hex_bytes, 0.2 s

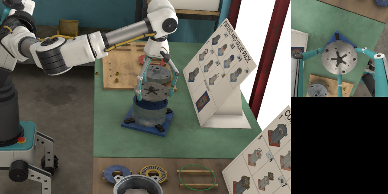R 95 782 1297, 0 100 0, -99 0 15, 117, tips 0 -65 199, 56 33 199, -56 33 200. Base. Camera 908, 5 53 85, 100 -9 0

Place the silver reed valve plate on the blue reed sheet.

8017FF8478008008006A38008008008008008008047ED800800800800
